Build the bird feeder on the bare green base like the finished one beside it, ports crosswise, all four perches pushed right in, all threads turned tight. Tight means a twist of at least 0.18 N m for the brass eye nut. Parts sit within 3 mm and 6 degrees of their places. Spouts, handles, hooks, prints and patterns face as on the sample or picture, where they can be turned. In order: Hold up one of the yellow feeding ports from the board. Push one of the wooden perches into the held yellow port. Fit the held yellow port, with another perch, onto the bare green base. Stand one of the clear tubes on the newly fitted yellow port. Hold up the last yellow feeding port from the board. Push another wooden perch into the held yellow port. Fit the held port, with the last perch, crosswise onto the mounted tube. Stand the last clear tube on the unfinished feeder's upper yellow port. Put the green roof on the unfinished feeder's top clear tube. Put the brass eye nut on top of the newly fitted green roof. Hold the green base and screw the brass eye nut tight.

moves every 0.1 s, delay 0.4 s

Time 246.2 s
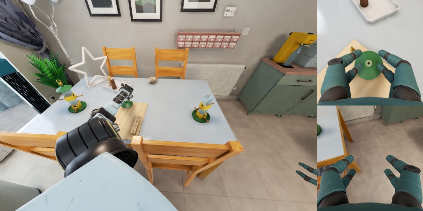C543 R662625279528567569593499463071t519456631i519544631m481543631r481456631e610562179 L427646430466574558586499551036t519526631i519474631m481474631r481526631e436593323 E549543

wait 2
L498506499
L497512501500500501500
L496518502
L495520503
L496518503
L497515503
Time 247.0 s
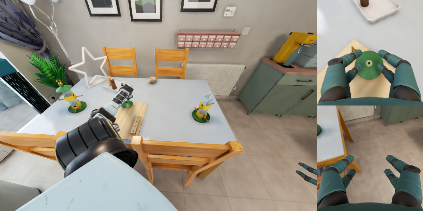C543 R662625279528567569593499463071t519456631i519544631m481543631r481456631e610562179 L427647430466574557586500552036t519526631i519474631m481474631r481526631e437593324 E549543

hold
L499504500
hold
Lt500495500i500505500m500505500r500495500
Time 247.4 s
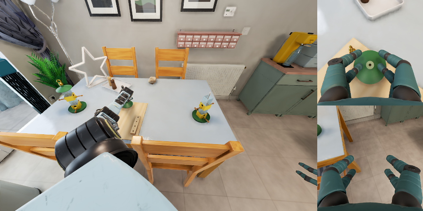C544 R662625279528567569593499463071t519456631i519544631m481543631r481456631e610562179 L426654432465574557586500552036t519526631i519474631m481474631r481526631e441593326 E549543

hold
Lt500494500i500505500m500505500r500495500
Lt500494500i500505500m500505500r500495500
Lt500494500i500505500m500505500r500495500
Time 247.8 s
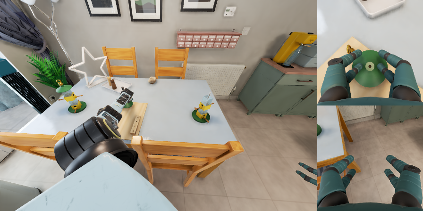C543 R662625279528567569593499463071t519456631i519544631m481543631r481456631e610562179 L425655432465574557586500552035t519526631i519474631m481474631r481526631e443592327 E549543

Lt500494500i500505500m500505500r500495500
Lt500494500i500505500m500505500r500495500
Lt500494500i500505500m500501500r500499500
Lt500494500i500505500
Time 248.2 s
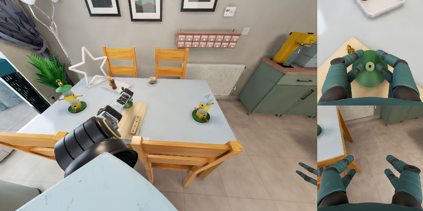C543 R662625279528567569593499463071t519456631i519544631m481543631r481456631e610562179 L425655432465574557586500552022t519518631i519480631m481481631r481520631e443592327 E549543

Lt500494500i500505500
Lt500494500i500505500
Li500505500
Li500505500
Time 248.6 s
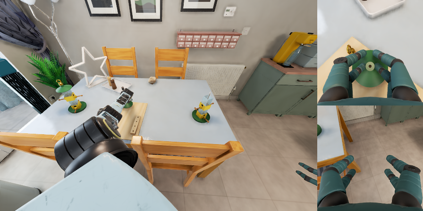C543 R662625279528567569593499463071t519456631i519544631m481543631r481456631e610562179 L425655432465574557586500552009t519511631i519486631m481482632r481518632e443592327 E549543

Lm500502499r500498499
Lt500495497i500507497m500509497r500491497
Lt500495498i500505497m500507498r500493498
L500498499t500496498
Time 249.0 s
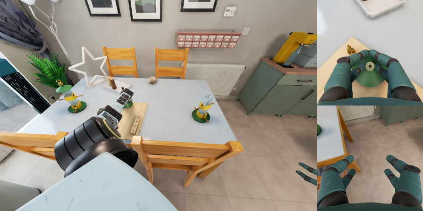C543 R662625279528567569593499463071t519456631i519544631m481543631r481456631e610562179 L425655432465574557586500552000t519505632i519491632m481482632r481518632e443592327 E549543

L500494499
L500488498
L500480498
L500473498
L500467498i500504498
L500463498
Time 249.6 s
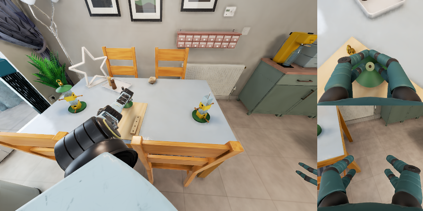C544 R662625279528567569593499463071t519456631i519544631m481543631r481456631e610562179 L425654432465574557586500552000t519504631i519491631m481483631r481517631e442592326 E549543

L500466499
L500472499t500498499
L500482499
hold
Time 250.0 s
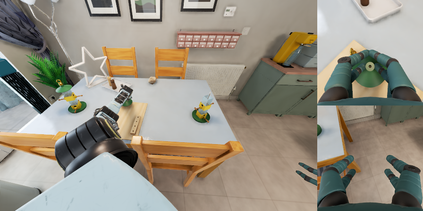C544 R662625279528567569593499463071t519456631i519544631m481543631r481456631e610562179 L425646432465574557586500552000t519504631i519491631m481483631r481517631e437591325 E549543

hold
Li500504498
hold
hold
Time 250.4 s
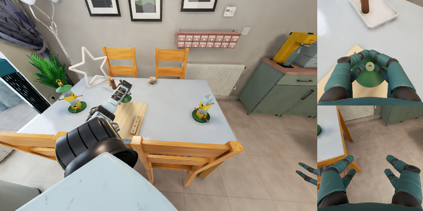C543 R662625279528567569593499463071t519456631i519544631m481543631r481456631e610562179 L426638432465574557586500552000t519504631i519491631m481483631r481517631e435590325 E549543

L501491498e496496499
L503481497500501500500e492494500
L508468496500502500500
L514457495500504500500
L524448493500506500500
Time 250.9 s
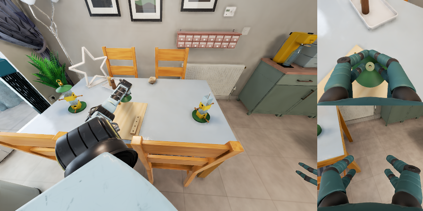C544 R662625279528567569593499463071t519456631i519544631m481543631r481456631e610562179 L426637432465574557586500552000t519504631i519491631m481483631r481517631e435590324 E549543

L532443491500508500500
L540442489500510500500e494489503
L545443488500511500500t500498499i500503499e496487505
L549446487500512500500e499486508
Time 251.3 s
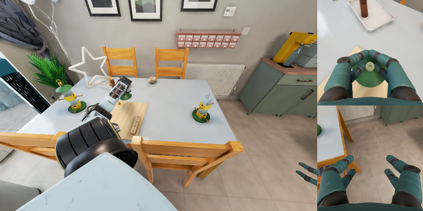C544 R662625279528567569593499463071t519456631i519544631m481543631r481456631e610562179 L429627431467574558587500549000t519504631i519491631m481483631r481517631e431588324 E549543

L552449487500513500500e502486510
L554452487500513500500e505485512
L556454486500514500500
L557456486500514499500
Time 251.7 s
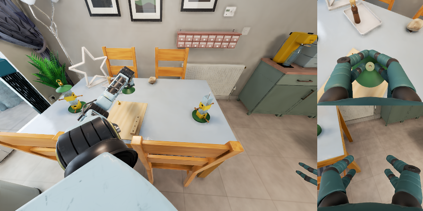C543 R662625279528567569593499463071t519456631i519544631m481543631r481456631e610562179 L442609428473574562592501539000t519504631i519491631m481483631r481517631e429584325 E549543

L558458485500515499500
L559461485500515499500
L561463485500515500500
L562465485500516500500
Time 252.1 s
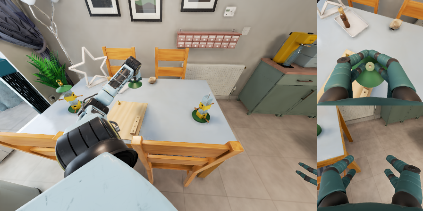C543 R662625279528567569593499463071t519456631i519544631m481543631r481456631e610562179 L460594425482574565597501526000t519504631i519491631m481483631r481517631e431580329 E549543

L564467485500516500500
L565470485500516499500
L566472484500516499500
L567475484501517499500
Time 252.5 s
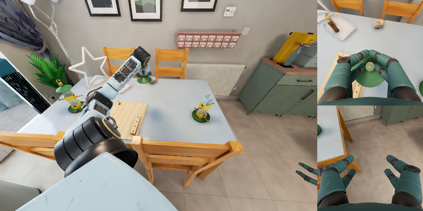C543 R662625279528567569593499463071t519456631i519544631m481543631r481456631e610562179 L479582420493574567600501510000t519504631i519491631m481483631r481517631e438575334 E549543

L568477484501517500500
L568480484501517500500e544493508
L569483484500517499500i500503498e544491506
L569487484500517499500
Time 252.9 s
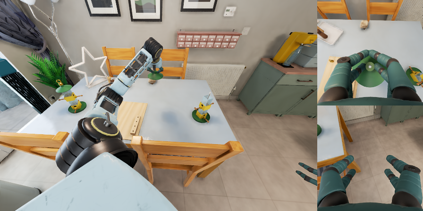C544 R662625279528567569593499463071t519456631i519544631m481543631r481456631e610562179 L501573416504574567600501492000t519504631i519491631m481483631r481517631e450574339 E549543

L569491483500518499500t500499499
L569494483501518500500
L569498484501518500500
L569502484501517499500t500498499
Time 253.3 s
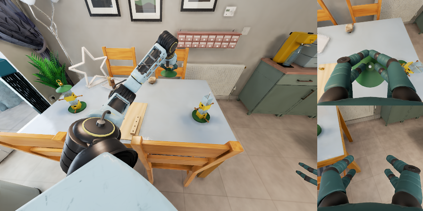C544 R662625279528567569593499463071t519456631i519544631m481543631r481456631e610562179 L523567411517574565596501474000t519504631i519491631m481483631r481517631e465572341 E549543

L569506484500517499500
L568511484500517499500
L566516485500517499500
L561521486501515499500
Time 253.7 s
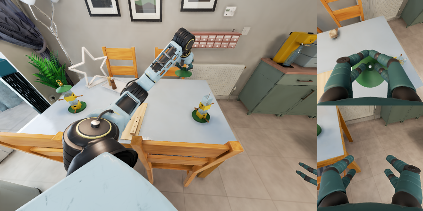C543 R662625279528567569593499463071t519456631i519544631m481543631r481456631e610562179 L546565406529574560589501455000t519504630i519491630m481483631r481517631e479569340 E549543

L556524487501514499500
L548528489501512499500i500504499
L540531491500511499500
L531534492500508500500
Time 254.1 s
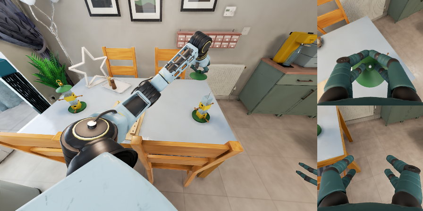C543 R662626279528567569593499463071t519456631i519544631m481543631r481456631e610562179 L569569401540574554580501439000t519504630i519491630m481483631r481517631e492567336 E549543

L523534494500506500500
L514532496500504499500
L507528498
L502518499
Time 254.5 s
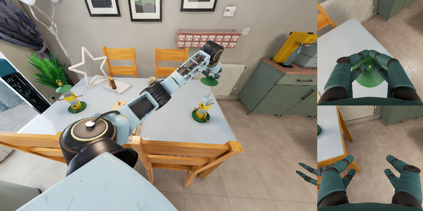C543 R662626279528567569593500463071t519456631i519544631m481543631r481456631e610562179 L586579398547574548570501428000t519504630i519491630m481483631r481517631e500566332 E549543

L499509499
L498503499500500500500
hold
hold
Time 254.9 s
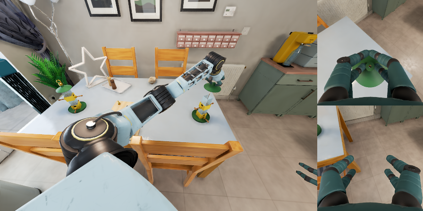C543 R662626279528567569593500463071t519456631i519544631m481543631r481456631e610562179 L591588397549574546567501426000t519504630i519491630m481483631r481517631e502569330 E549543

Li500503499
hold
hold
L497499500
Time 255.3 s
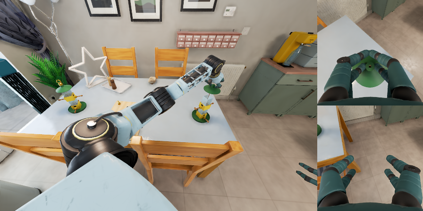C543 R662626279528567569593500463071t519456631i519544631m481543631r481456631e610562179 L591590397549574546567501426000t519504630i519491630m481483631r481517631e502570330 E549543

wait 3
L497502500
L496505501
L496508501
L497509500e499501501
L498510499e499500501
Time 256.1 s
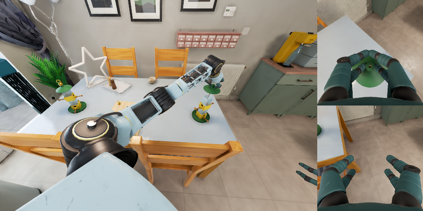C543 R662626279528567569593500463071t519456631i519544631m481543631r481456631e610562179 L590590397549574546567501426000t519504630i519491630m481483631r481517631e501570330 E549543

L499511499
L499514499
L498518499
L498522499
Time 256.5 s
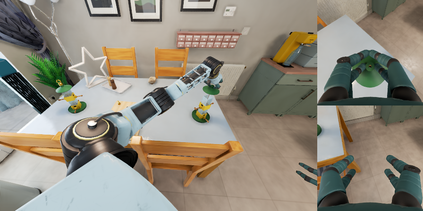C543 R662625279528567569593500463071t519456631i519544631m481543631r481456631e610562179 L590592397549574546567501426000t519504630i519491630m481483631r481517631e500571331 E549543

L498523499
L498521499
L498517499
L498513499
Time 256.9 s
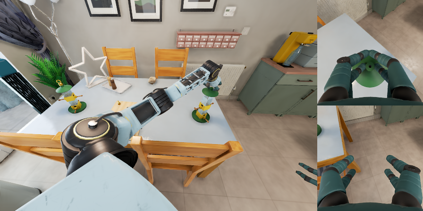C543 R662626279528567569593500463071t519456631i519544631m481543631r481456631e610562179 L590598397549574546567501426000t519504630i519491630m481483631r481517631e500573330 E549543

L498511499
hold
L498503499
hold
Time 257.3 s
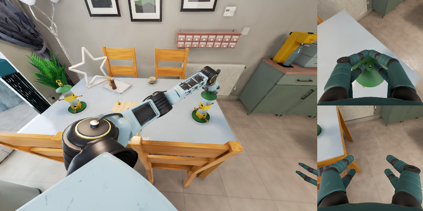C543 R662626279528567569593500463071t519456631i519544631m481543631r481456631e610562179 L590604397549574546567501426000t519504630i519491630m481483631r481517631e499575329 E549543

hold
hold
hold
Lt500504501i500498500m500502499r500497499
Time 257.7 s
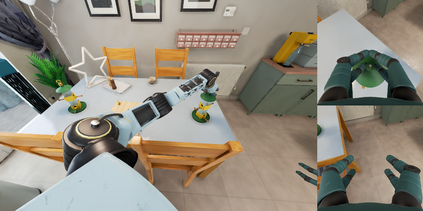C543 R662626279528567569593500463071t519456631i519544631m481543631r481456631e610562179 L590607398549574546567501426000t519504630i519491630m481483631r481517631e499576329 E549543

Lt500515501i500489500m500496499r500504499
Lt500521501i500483501m500492500r500508500
Lt500518500m500491500r500508500
Lm500494500
Lt500503500i500496500
hold
L498498498t500499500
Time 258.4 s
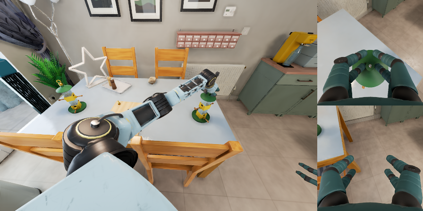C543 R662626279528567569593500463071t519456631i519544631m481543631r481456631e610562179 L590607398549574546567501426024t519521632i519480631m481479631r481522631e499576329 E549543

L496495496
L493490494
L488485490
L485481487
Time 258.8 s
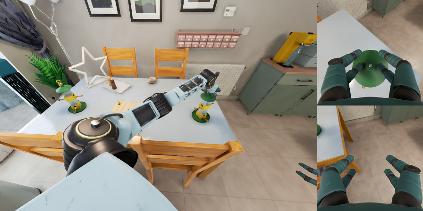C543 R662626279528567569593500463071t519456631i519544631m481543631r481456631e610562179 L590607397549574546567501426036t519526631i519474631m481474631r481526631e499576329 E549543

L485480487
L487483489
L491489493
hold
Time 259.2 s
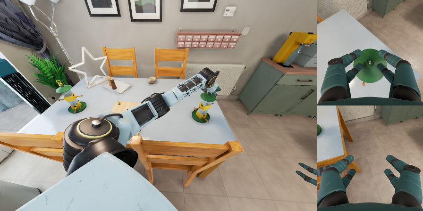C543 R662626279528567569593500463071t519456631i519544631m481543631r481456631e610562179 L587603395549574546567501426036t519526631i519474631m481474631r481526631e495579331 E549543

L498498498
hold
hold
hold
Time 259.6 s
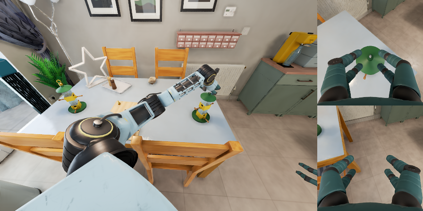C543 R662626279528567569593500463071t519456631i519544631m481543631r481456631e610562179 L584599392549574546567501426036t519526631i519474631m481474631r481526631e492580332 E549543

hold
L499499500
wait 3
R501496495m500501500
R505493490
R513492482
R521495476 L499499499
R528500473
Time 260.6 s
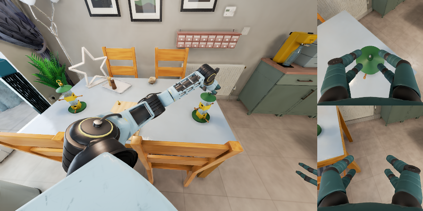C543 R662626279528567569593500463071t519456631i519544631m481543631r481456631e610562179 L584598392549574546567501426036t519526631i519474631m481474631r481526631e492580332 E549543

R530505473
R527505478
R520504483
R512501489
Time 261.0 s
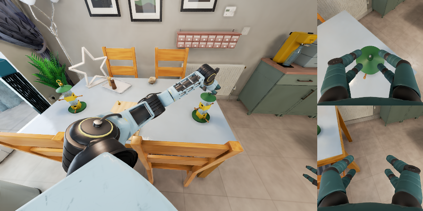C543 R667624273528567569593500463071t519456631i519544631m481544631r481456631e609563175 L585598392549574546567501426036t519526631i519474631m481474631r481526631e493580332 E549543

hold
hold
hold
hold
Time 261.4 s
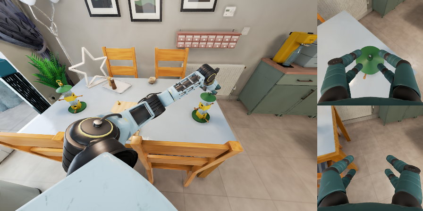C543 R675626267527567569593500463071t519456631i519544631m481544631r481456631e608566176 L585598392549574546567501426036t519526631i519474631m481474631r481526631e492580332 E549543

B500501500
B496507500
B490519500
B483532500
L492499502499500499500 B477543500
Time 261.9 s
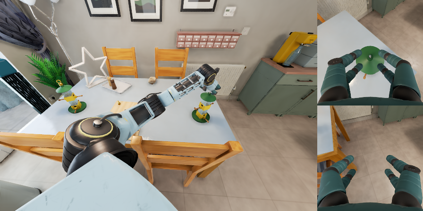C543 R676626266528567569593500463071t519456631i519544631m481544631r481456631e608566176 L585598392549574546567501426036t519526631i519474631m481474631r481526631e492580332 E549543

B473549501
B472552501
B473550500
B476544500
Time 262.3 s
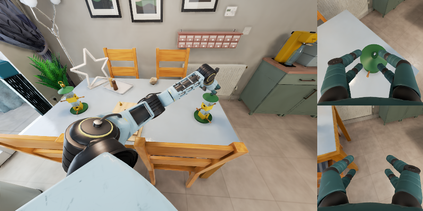C543 R675626266527567569593500463071t519456631i519544631m481544631r481456631e603566177 L583598393549574546567502426036t519526631i519474631m481474631r481526631e487580334 E549543

B482534500
B488522501
B495510500
B497511500
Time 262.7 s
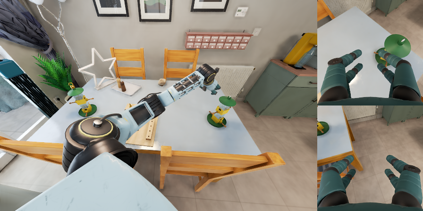C544 R677625265528567569593499463071t519456631i519544631m481544631r481456631e607566176 L585598392550574545567500426036t519526631i519474631m481474631r481526631e491580332 E549543

B495523500
B492537500
B490544500
B490542500
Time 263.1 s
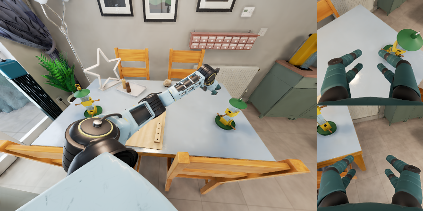C544 R677625266528567569593499463071t519456631i519544631m481544631r481456631e609567176 L586599392550574545567500426036t519526631i519474631m481474631r481526631e494579332 E549543

B492531500
B496515500
hold
hold
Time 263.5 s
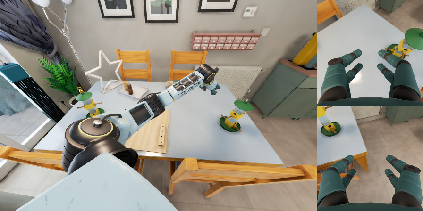C544 R676625266528567569593499463071t519456631i519544631m481544631r481456631e607566177 L584599393550574546567500426036t519526631i519474631m481474631r481526631e490580333 E549543

hold
hold
hold
hold
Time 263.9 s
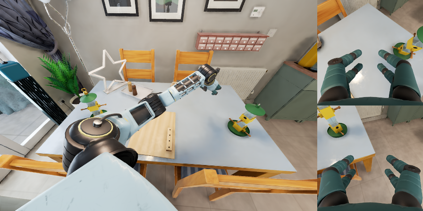C544 R677626265528567569593500463071t519456631i519544631m481544631r481456631e609567176 L585599392550574546567501426036t519526631i519474631m481474631r481526631e494579331 E549543

hold
hold
hold
hold
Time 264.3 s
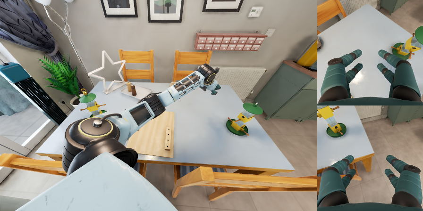C544 R677625266528567569593499463071t519456631i519544631m481544631r481456631e609566175 L585598392550574546567500426036t519526631i519474631m481474631r481526631e493580331 E549543

hold
hold
hold
L494494496
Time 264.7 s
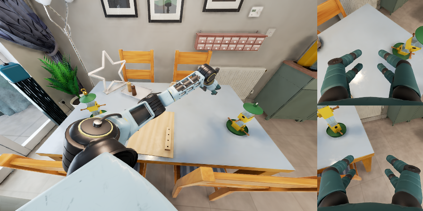C543 R676626266528567569593500463071t519456631i519544631m481544631r481456631e608566176 L585598392549574546567501426036t519526631i519474631m481474631r481526631e492580332 E549543

L487488492
L473483489498500502500
L459481488496500503500
L446485490494499506500
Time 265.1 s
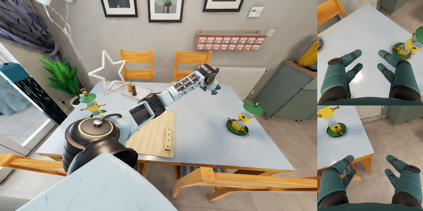C543 R677626266528567569593500463071t519456631i519544631m481544631r481456631e608566176 L585598392549574546567501426036t519526631i519474631m481474631r481526631e492580332 E549543

L435491493493499507500
L430499496491499509500
L427505500490499510500
L427511502490499511500e455498506
